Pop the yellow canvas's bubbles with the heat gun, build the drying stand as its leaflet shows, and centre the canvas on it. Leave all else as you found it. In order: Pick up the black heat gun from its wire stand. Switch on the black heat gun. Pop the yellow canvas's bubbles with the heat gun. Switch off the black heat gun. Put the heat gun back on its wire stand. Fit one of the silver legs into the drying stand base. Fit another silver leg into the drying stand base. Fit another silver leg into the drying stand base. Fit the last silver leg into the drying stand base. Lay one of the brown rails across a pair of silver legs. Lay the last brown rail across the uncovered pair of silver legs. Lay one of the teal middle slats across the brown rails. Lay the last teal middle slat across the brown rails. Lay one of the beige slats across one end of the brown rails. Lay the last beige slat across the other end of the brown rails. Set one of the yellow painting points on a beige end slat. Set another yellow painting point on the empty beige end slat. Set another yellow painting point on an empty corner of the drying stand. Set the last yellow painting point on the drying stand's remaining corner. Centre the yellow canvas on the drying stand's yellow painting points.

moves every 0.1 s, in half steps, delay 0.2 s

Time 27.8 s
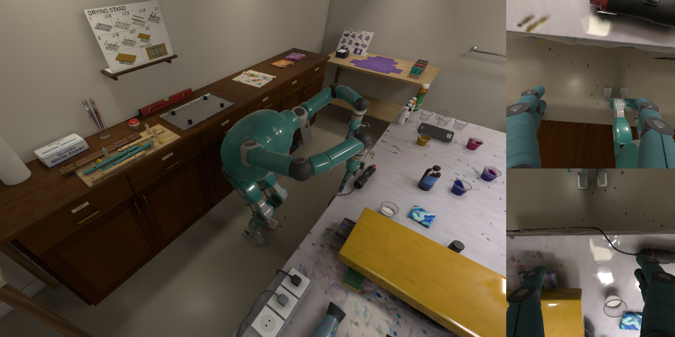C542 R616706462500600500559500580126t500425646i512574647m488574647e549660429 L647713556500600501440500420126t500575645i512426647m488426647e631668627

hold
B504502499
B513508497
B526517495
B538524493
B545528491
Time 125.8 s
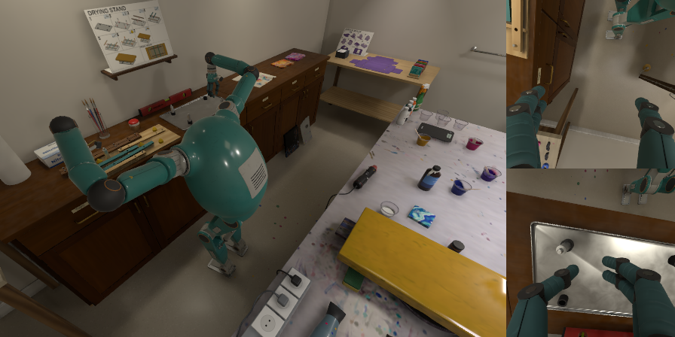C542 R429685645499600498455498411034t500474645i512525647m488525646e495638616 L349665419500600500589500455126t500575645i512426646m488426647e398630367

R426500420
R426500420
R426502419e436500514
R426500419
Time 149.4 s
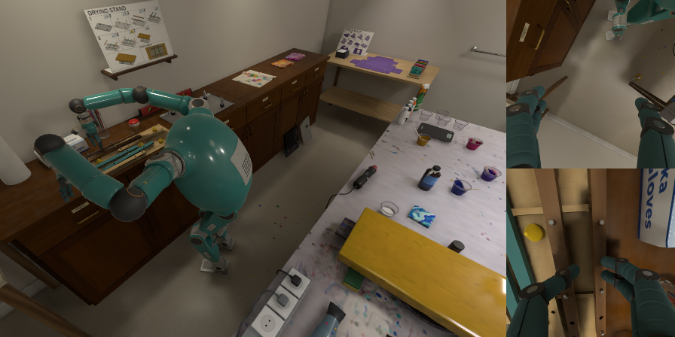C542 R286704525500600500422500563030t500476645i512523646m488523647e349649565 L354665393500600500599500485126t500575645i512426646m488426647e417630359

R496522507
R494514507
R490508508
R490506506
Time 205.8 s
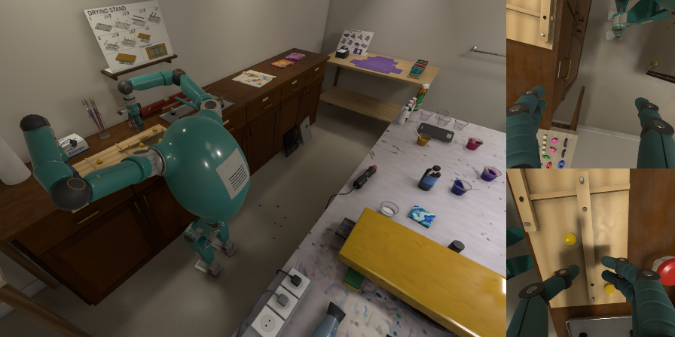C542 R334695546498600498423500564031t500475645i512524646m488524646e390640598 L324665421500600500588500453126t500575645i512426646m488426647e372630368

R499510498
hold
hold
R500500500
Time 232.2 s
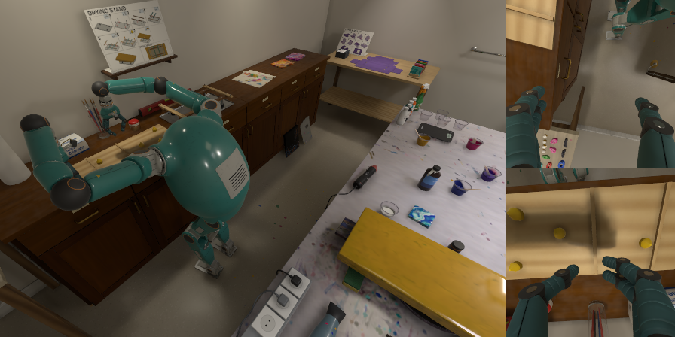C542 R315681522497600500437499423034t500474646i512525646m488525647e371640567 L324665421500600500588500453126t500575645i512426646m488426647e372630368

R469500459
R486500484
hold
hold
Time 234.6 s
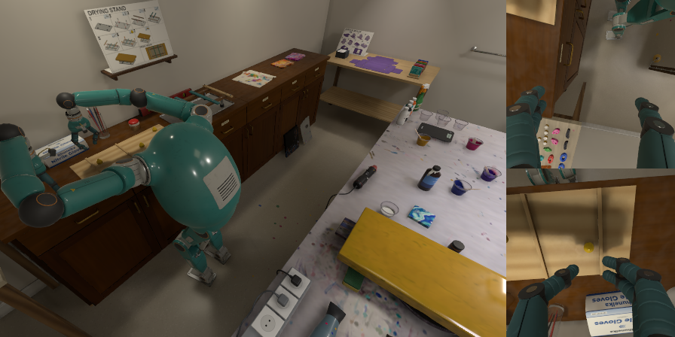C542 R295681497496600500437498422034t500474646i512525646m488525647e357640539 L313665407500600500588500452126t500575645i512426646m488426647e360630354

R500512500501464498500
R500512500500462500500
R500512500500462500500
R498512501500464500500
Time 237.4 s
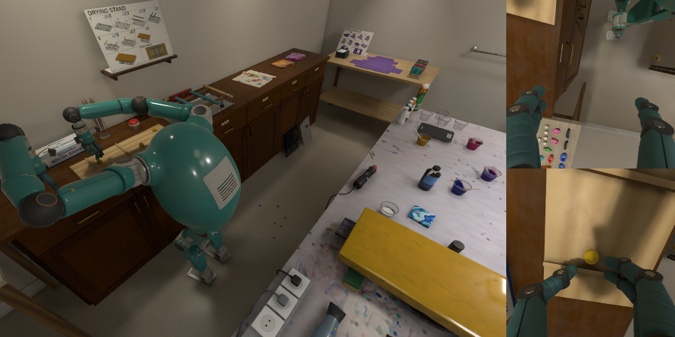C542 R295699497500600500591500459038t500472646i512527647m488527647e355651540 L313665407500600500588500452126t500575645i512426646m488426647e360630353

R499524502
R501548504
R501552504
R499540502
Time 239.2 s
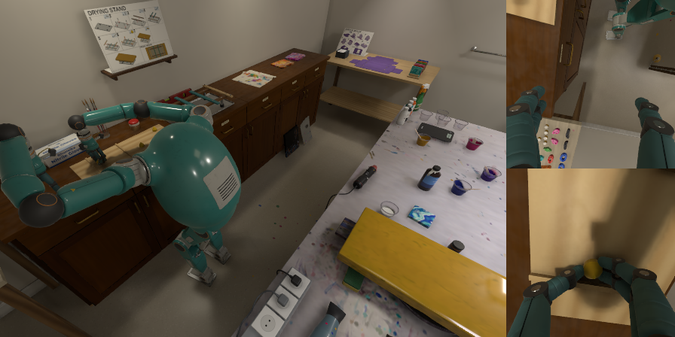C542 R295709497500600500591500458018t500483643i512518645m488518645e355657542 L313665407500600500588500452126t500575645i512426646m488426647e360630354

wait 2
R500486500
R498456499
R498430499
R500418500e504446486
R503414505
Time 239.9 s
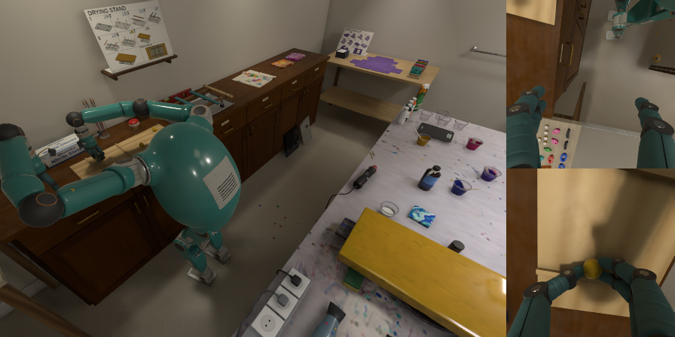C542 R295701497500600500591500458018t500483643i512518645m488518645e355653541 L313665407500600500588500452126t500575645i512426646m488426647e360630354

R505414512
R514430535500504500500
R525456569500510500500
R534478592500514500500
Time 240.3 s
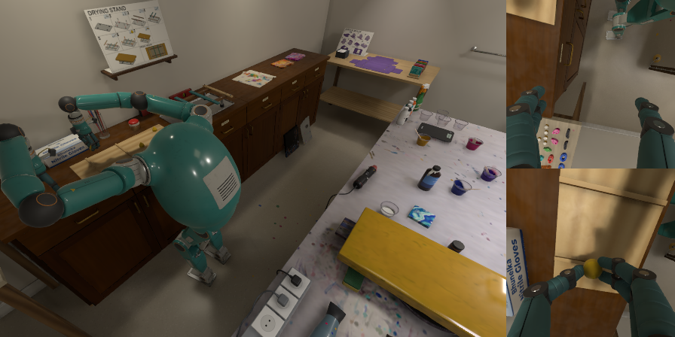C542 R297682503499600500590501456018t500483643i512518645m488518645e357643542 L313665407500600500588500452126t500575645i512426646m488426647e360630353

R537490601502514501500e536488598
R538496599502514501500e547478595
R539496597500516500500e549486587
R538496599500516500500
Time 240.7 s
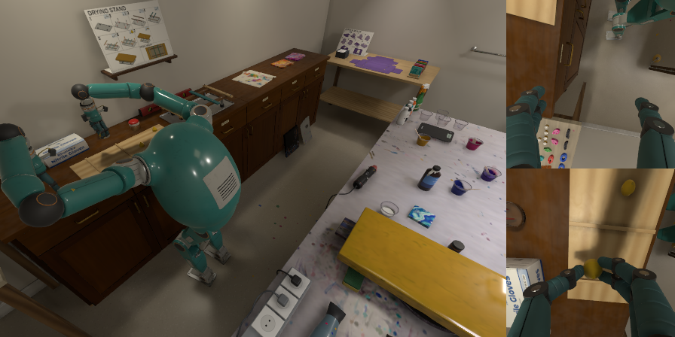C542 R304680522499600501585502448018t500483643i512518645m488518645e365640563 L313665407500600500588500452126t500575645i512426646m488426647e360630354

R537498601500516500500
R538500599500516500500
R539498597502516501500
R538496599502516501500e559498557
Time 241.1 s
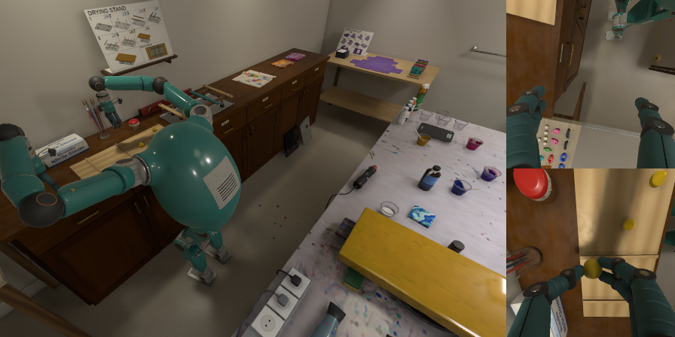C542 R314679547498600501577502436018t500483643i512518645m488518645e376641581 L313665407500600500588500452126t500575645i512426646m488426647e360630353

R538496599502516501500e563494552
R538496599499514502500
R538498599499514502500
R538500599502516501500
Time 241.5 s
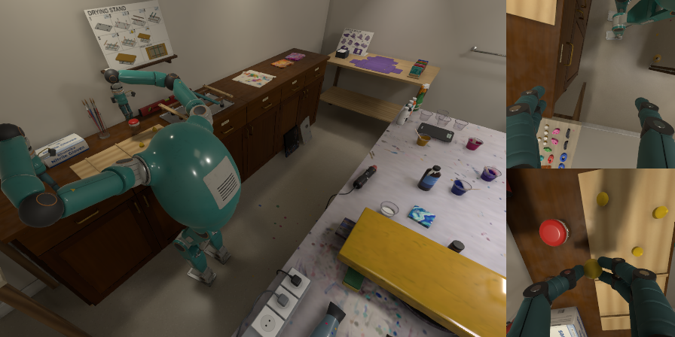C542 R321678566496600502570504429018t500483643i512518645m488518645e390640593 L313665407500600500588500452126t500575645i512426646m488426647e360630353

R538496599502516501500
R538496599502516501500
R538496599502516501500e552498524
R538498599502516501500e549494517
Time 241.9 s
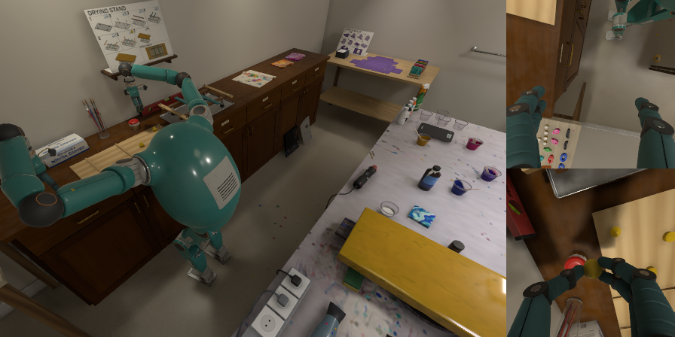C542 R330678591496600503560505420018t500483643i512518645m488518645e402642600 L313665407500600500588500452126t500575645i512426646m488426647e360630353

R537496597501516502500
R537496597501516502500
R538496599500516500500
R536498592500514500500
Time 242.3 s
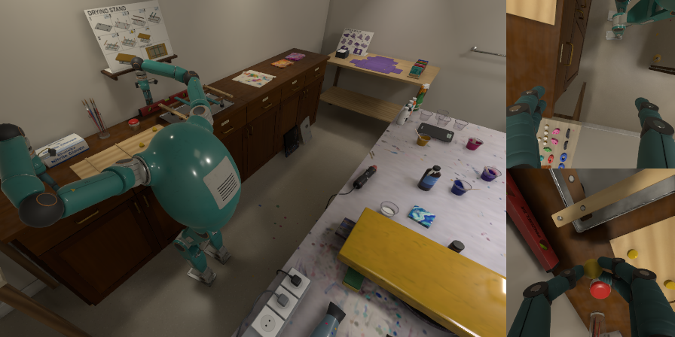C542 R339677613495600504549506413018t500483643i512518645m488518645e412642604 L313665407500600500588500452126t500575645i512426646m488426647e360630353

R528500574502512501500
R518498548502508501500
R507498520
R501500504
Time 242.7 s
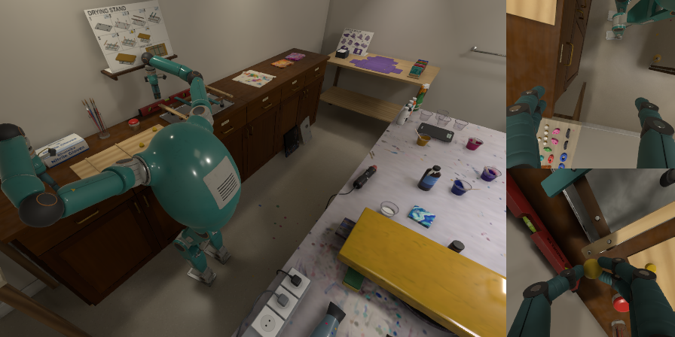C542 R344677627495600504543506410018t500483643i512518645m488518645e415642605 L313665407500600500588500452126t500575645i512426646m488426647e360630353

R500500500502500501500
hold
hold
hold
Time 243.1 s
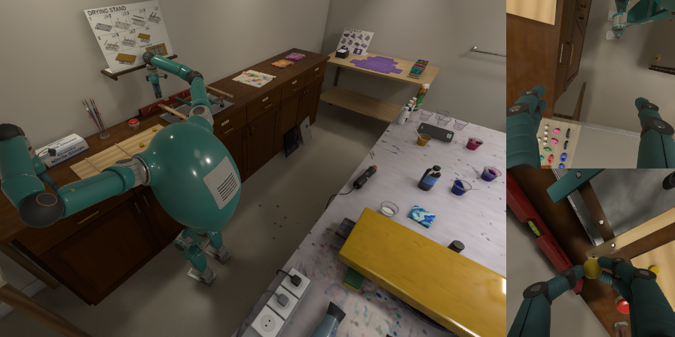C542 R344677627495600505543507410018t500483643i512518645m488518645e416642605 L313665407500600500588500452126t500575645i512426646m488426647e360630354

hold
R499526498
R497550497501500498500
R498550499e507514506
R500534500e507504504
R500516500
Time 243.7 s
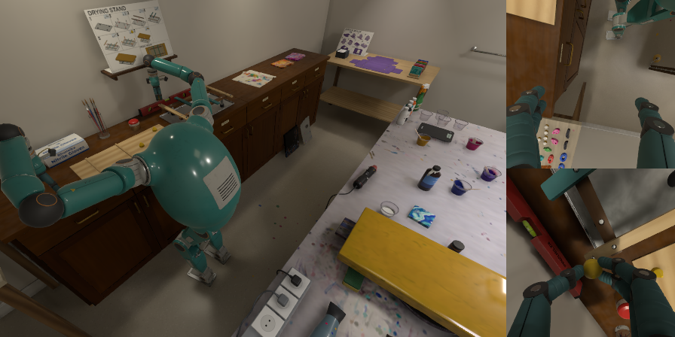C542 R344685627496600505543507410018t500483643i512518645m488518645e417645606 L313665407500600500588500452126t500575645i512426646m488426647e360630354

hold
hold
R500500500
hold
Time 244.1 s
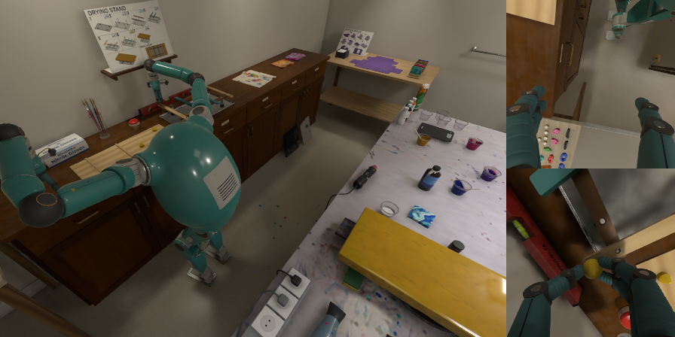C542 R344687627495600505543507410018t500483643i512518645m488518645e417645606 L313665407500600500588500452126t500575645i512426646m488426647e360630353

hold
R502502501
R502504499
R501506498
R500508500
hold
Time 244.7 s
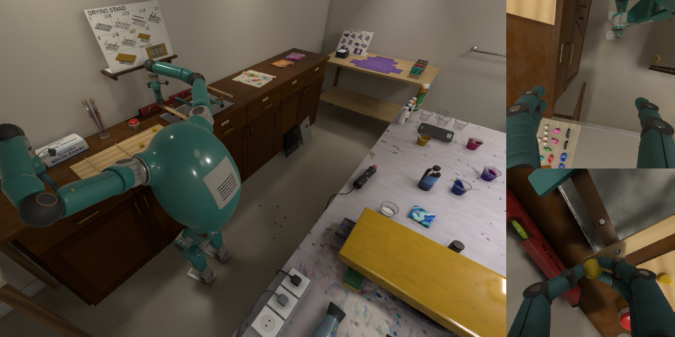C542 R344688626495600505543507410018t500483643i512518645m488518645e418645606 L313665407500600500588500452126t500575645i512426646m488426647e360630353

hold
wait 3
Rt500511496i500490497m500491497
Rt500501500i500499500m500499500
Rt500499500i500501500m500501500
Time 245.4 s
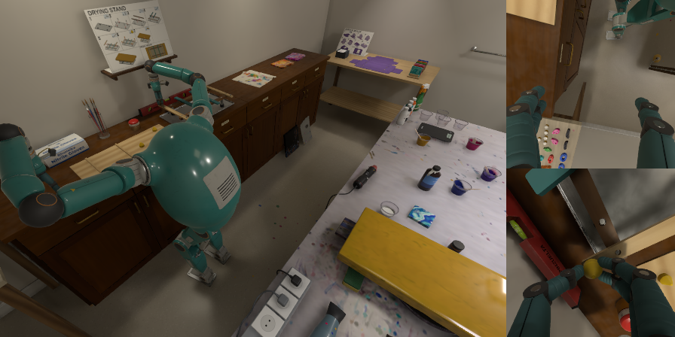C542 R344688627495600505543507410018t500483643i512518645m488518645e418646606 L313665407500600500588500452126t500575645i512426646m488426647e360630353

Rt500498500i500502500m500503500
Rt500497500i500503500m500504500
Rt500495500i500505500m500505500
Rt500493501i500506501m500505501
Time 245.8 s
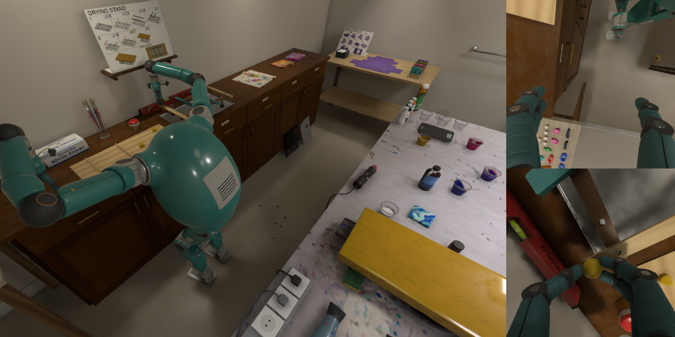C542 R344688627495600505543507410024t500480644i512521646m488521646e418646606 L313665407500600500588500452126t500575645i512426646m488426647e360630353

hold
Rt500496501
Ri500501500m500502500
hold
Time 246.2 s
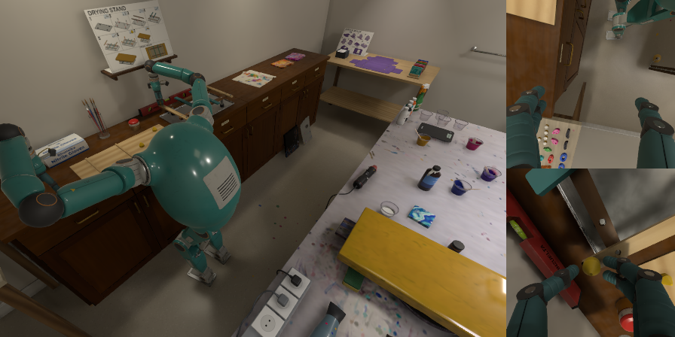C542 R344688627495600505543507410037t500473645i512526647m488526646e418646606 L313665407500600500588500452126t500575645i512426646m488426647e360630353

Rm500501500
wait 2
R500484500
R501456498
R500442477
R499448442
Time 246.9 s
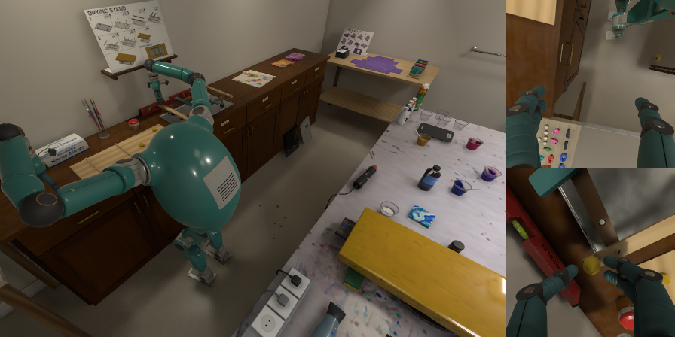C542 R344684626495600505543507410037t500473645i512527647m488527646e417644606 L313665407500600500588500452126t500575645i512426646m488426647e360630353

R500466415499498498500
R501486401497500495500
R499498394495500497500e499494498
R499504392495500497500e489490495
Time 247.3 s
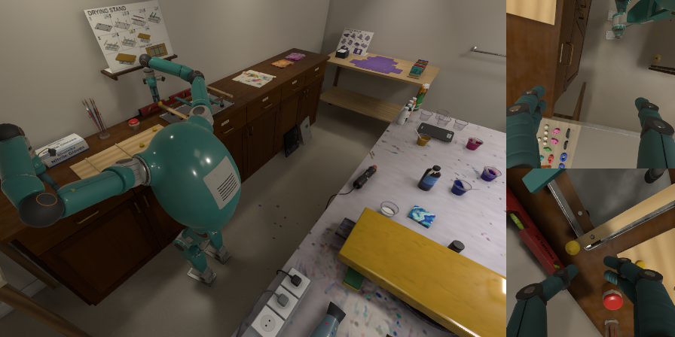C542 R344676610497600504543505410037t500473645i512527647m488527646e417641605 L313665407500600500588500452126t500575645i512426646m488426647e360630353

R500512397495500497500
R499524401495500497500
R499548419495500497500
R500580446
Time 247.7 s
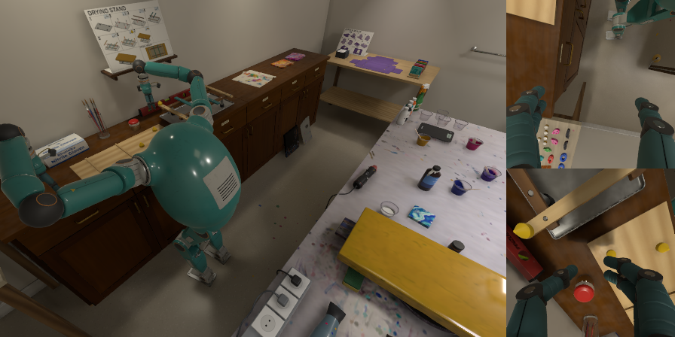C542 R344679587499600502543502410037t500473645i512527647m488527646e415641604 L313665407500600500588500452126t500575645i512426646m488426647e360630354

R500590469
R501578480e499520504
R502552486e499512502
R500522494
